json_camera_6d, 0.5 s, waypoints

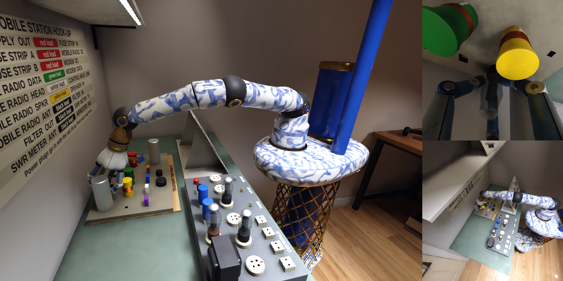R -354 153 701, -40 87 29, 8 35 -93, 29, tips 0 -22 146, 20 12 147, -19 12 146. Base. Camera 497, 3 -92 -40
{"arm": {"position": [-0.354, 0.153, 0.701], "rotation": [0.912, 0.351, 0.212, 0.084, 0.347, -0.934], "gripper": 0.029, "thumb": [0.000, -0.022, 0.146], "index": [0.020, 0.012, 0.147], "middle": [-0.019, 0.012, 0.146]}, "base": [0.000, 0.000, 0.000]}

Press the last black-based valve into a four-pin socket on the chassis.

{"arm": {"position": [-0.353, 0.116, 0.685], "rotation": [0.915, 0.344, 0.210, 0.085, 0.346, -0.935], "gripper": 0.012, "thumb": [0.000, -0.008, 0.140], "index": [0.001, 0.000, 0.136], "middle": [-0.002, 0.001, 0.137]}, "base": [0.000, 0.000, 0.000]}
